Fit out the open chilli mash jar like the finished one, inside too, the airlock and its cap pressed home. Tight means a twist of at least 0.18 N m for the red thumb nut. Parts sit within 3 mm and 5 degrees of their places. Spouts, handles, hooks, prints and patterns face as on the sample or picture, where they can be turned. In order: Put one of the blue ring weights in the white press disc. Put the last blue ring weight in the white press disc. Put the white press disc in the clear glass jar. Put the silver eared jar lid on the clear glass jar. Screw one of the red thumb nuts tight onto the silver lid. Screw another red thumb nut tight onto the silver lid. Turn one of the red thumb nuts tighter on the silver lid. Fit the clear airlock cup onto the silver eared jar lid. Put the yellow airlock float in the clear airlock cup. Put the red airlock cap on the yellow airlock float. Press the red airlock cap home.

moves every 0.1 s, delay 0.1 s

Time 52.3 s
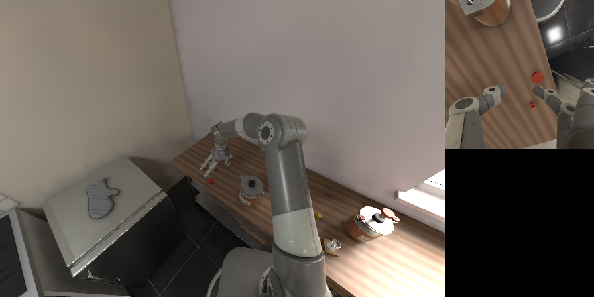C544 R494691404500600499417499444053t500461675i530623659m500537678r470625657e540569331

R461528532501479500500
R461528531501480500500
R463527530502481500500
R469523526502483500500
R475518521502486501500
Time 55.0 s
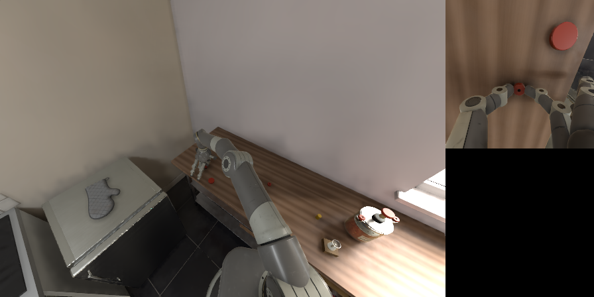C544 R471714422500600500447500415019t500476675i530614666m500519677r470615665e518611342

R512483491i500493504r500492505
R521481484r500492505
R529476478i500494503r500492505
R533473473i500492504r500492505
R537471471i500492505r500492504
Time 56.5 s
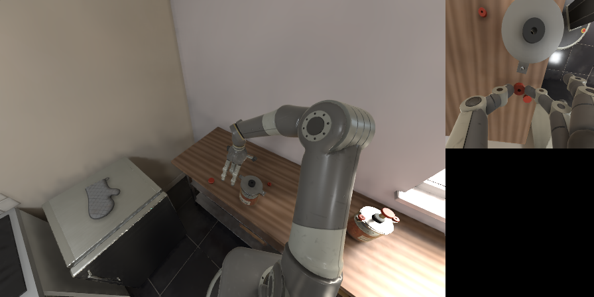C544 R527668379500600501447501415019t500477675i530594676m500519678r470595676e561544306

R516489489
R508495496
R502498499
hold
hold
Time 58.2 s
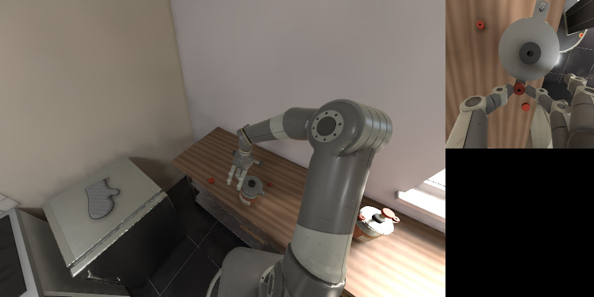C544 R530675377500600500447500415021t500476675i530597675m500520678r470597675e562545307

Rt500503499i500504498r500504498
Ri500504498r500504498
hold
R501501500500501500500i500503499m500495499r500503499
R501501500500506500500i500502499r500502499
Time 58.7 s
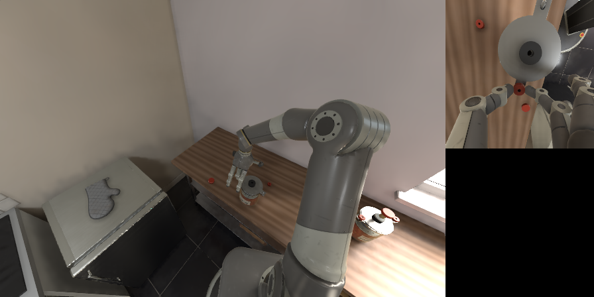C544 R530676377500600500447500415021t500476675i530603672m500520678r470603672e562545307

R500501500500513500500
R500501500500525500500i500501499r500501499
R500500500500536500500
R500500500500545500500
R500501500500551500500
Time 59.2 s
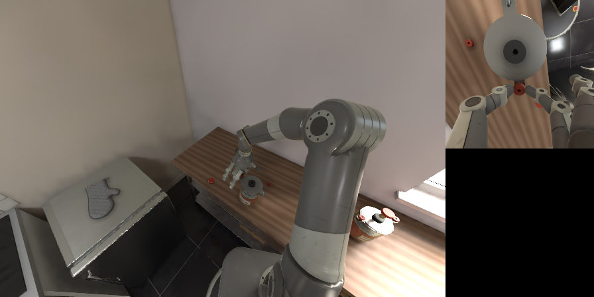C544 R530676377500600500406500466021t500476675i530605671m500520678r470605671e558543306

R500501501500553500500
R500500501500553500500
R500500500500553500500
R500501500500552500500
R500501501500552500500
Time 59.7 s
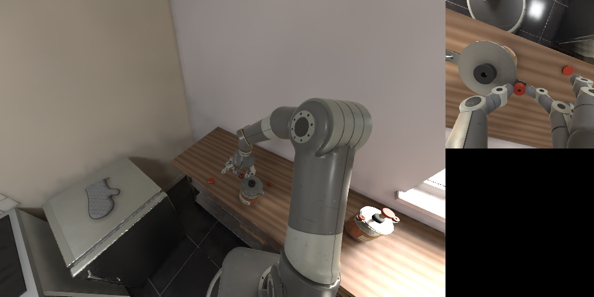C544 R530676377500600500422500563021t500476675i530605671m500520678r470605671e550542305

R500500501500553500500
R501500500500553500500
R501501500500553500500
R501501500500553500500
R500501500500552500500
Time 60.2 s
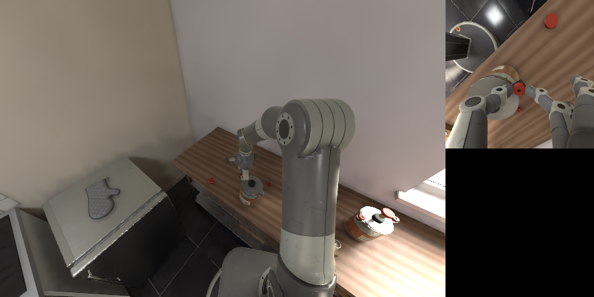C544 R530676377500600500504500600021t500476675i530605671m500520678r470605671e542541304

R500501500500553500500
R501501500500554500500
R500501500500555500500
R500501500500555500500
R500501500500555500500
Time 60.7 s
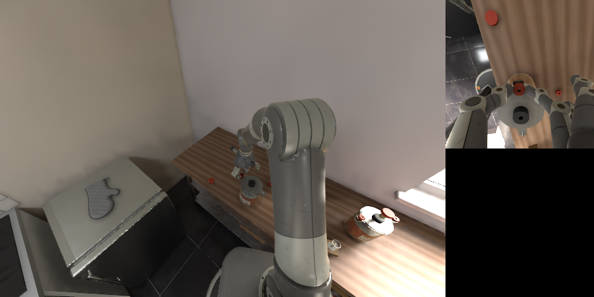C544 R531676377500600500593500536021t500476675i530605671m500520678r470605671e534542303

R500501500500556500500
R500500500500556500500
R500500500500555500500
R500501500500555500500
R500501500500555500500
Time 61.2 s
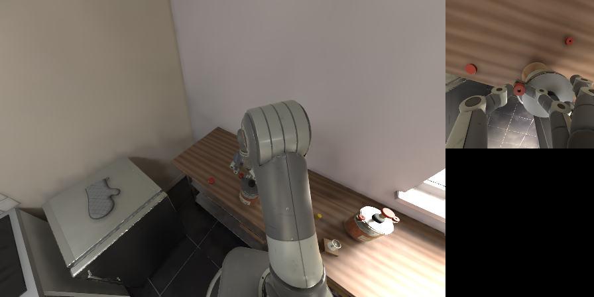C544 R531676377500600500582501443021t500476675i530605671m500520678r470605671e524543301

R500501500500555500500
R500501500499556500500
R500501500499550500500
R500501500500539500500
R500501500500526499500
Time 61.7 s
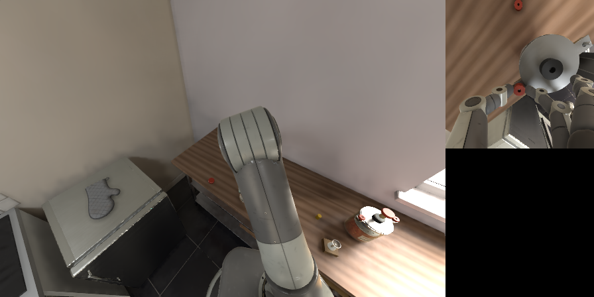C544 R531676377499600500499500400021t500476675i530605671m500520678r470605671e514546300

R500500500500511499500
R500500500500502500500
hold
hold
R500501500500497500500t500502499m500497499
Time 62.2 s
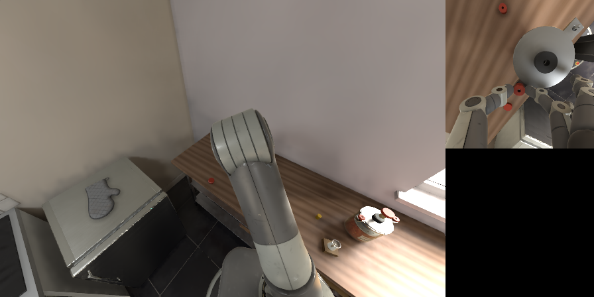C544 R530676377500600500489500401021t500476675i530605671m500520678r470605671e512547300

R500501500500493500500t500501500m500499500
R500501501500481500500t500499500m500501500
R500501501500467500500t500497500m500503500
R500501501500455500500t500496500m500504500
R501500501500447500500t500495500m500504500
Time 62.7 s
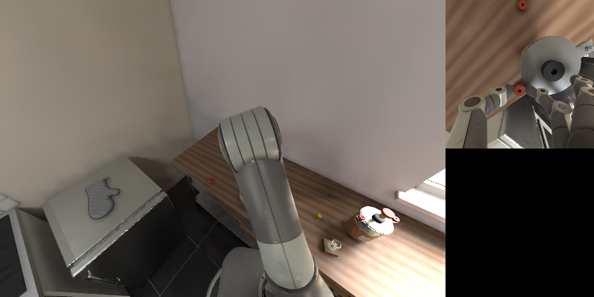C544 R530676377500600500538500407027t500473676i530605671m500523678r470605671e518545301

R500499500500445500500t500498500i500504498m500504500r500504498
R500499500500445501500i500511493r500511493
R500500500500444501500i500514490r500514490
R500500500500444500500i500513490r500513490
R500500499500445500500i500509493r500509493
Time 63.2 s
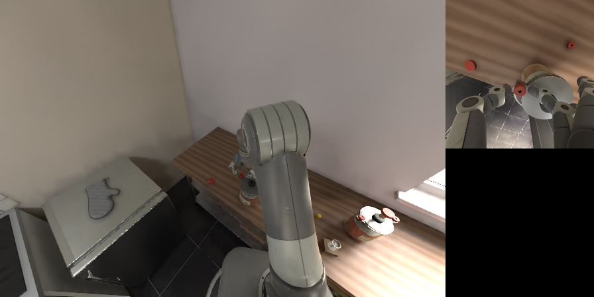C544 R530676377500600500600500501033t500471676i530620661m500527678r470620661e528542302

R500500500500445500500i500506495r500506495
R501500500500445501500
R501500500500445501500
R500500500500445500500i500501499
R500500500500447500500
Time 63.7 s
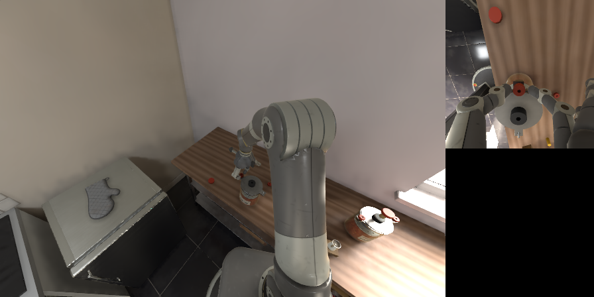C544 R530676377500600500547500588033t500471676i530624657m500527678r470624657e537542303

R500500500500447500500
R500500500500447500500
R500500499500448500500
R500500499500448500500
R501500500500447500500
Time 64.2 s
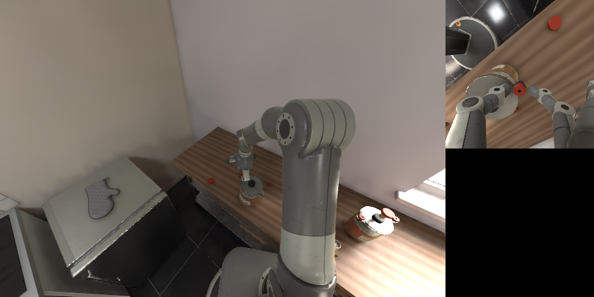C544 R530676377500600500448500586033t500471676i530624657m500527678r470624657e546541304

R501500500500447500500
R500500500500447500500
R500500500500447500500
R500500500500448500500
R500500500500448500500
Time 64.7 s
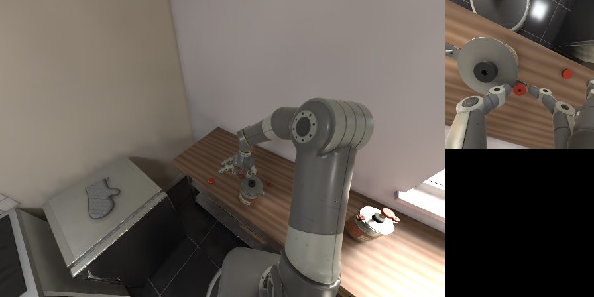C544 R530676377500600500400500509033t500471676i530624657m500527678r470624657e554543305

R501500500500447500500
R500500500500447500500
R500500500500448500500
R500500500500448499500
R500500500500450500500
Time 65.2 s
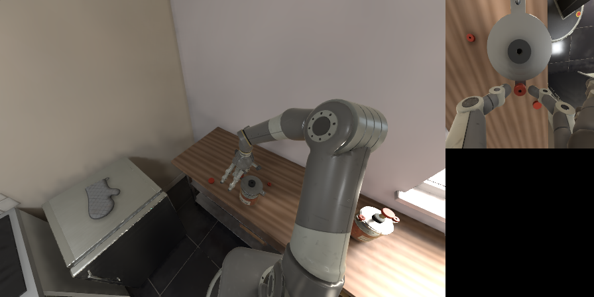C544 R530676377500600500449500414033t500471676i530624657m500527678r470624657e562545307

R500500500500459500500
R501500500500472500500
R500500500500486500500
hold
hold
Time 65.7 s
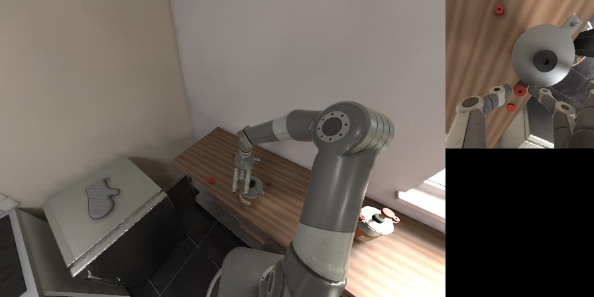C544 R531676377500600500483500401033t500471676i530624657m500527678r470624657e566546308

R499500500500504500500t500501500m500497499
R499500500500508500500t500504500m500494499
R499500500500514500500
R500499500500520500500t500504500m500496500
R500499500500531500500t500504500m500501500
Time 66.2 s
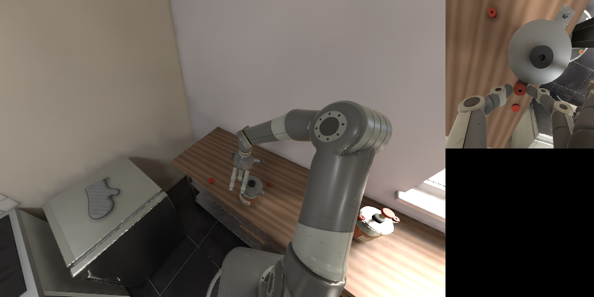C544 R530676377500600500457500410024t500475676i530624657m500523678r470624657e564546307

R500500500500543500500t500504500m500501500
R500500500500549500500t500499500m500499500
R500500500500551500500t500502499i500497503m500494498r500497502
R500500499500552500500i500495505m500493498r500493506
R500500499500552500500t500503499i500493506r500493506
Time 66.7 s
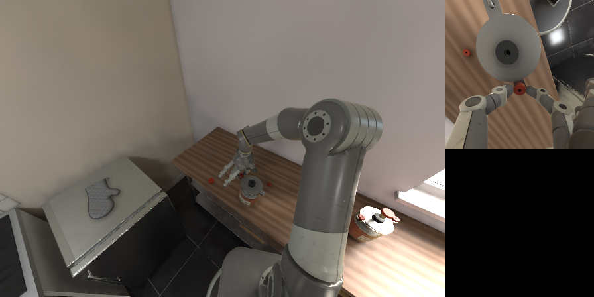C544 R530676377500600500403500475022t500476675i530623659m500521677r470621659e557543306

R500500500500552500500i500492506r500493505
R500500500500552500500t500503499i500493505m500496499r500492506
R500500499500552500500i500492506r500492505
R500500499500552500500i500492505r500494504
R499500500500553500500r500494504
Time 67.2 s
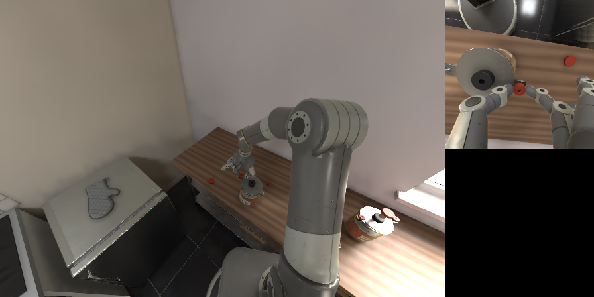C544 R530677377500600500428500569021t500476675i530610668m500521677r470610668e548542305

R499499500500554500500
R499499500500554500500i500498501r500497502
R499500500500554500500
R499500500500554500500
R499500500500555500500
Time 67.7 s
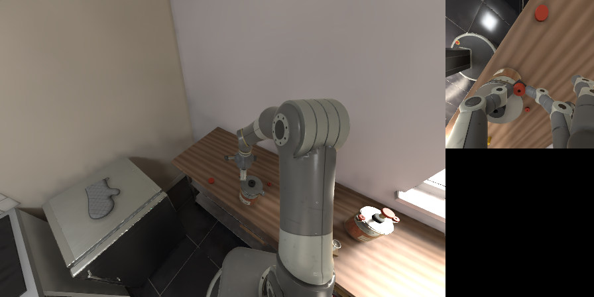C544 R530676377500600500535500594021t500476675i530606670m500521677r470606671e540542304

R499500500501555500500
R499500500501554500500
R499500500500555500500
R499500500500555500500
R499500500500554500500
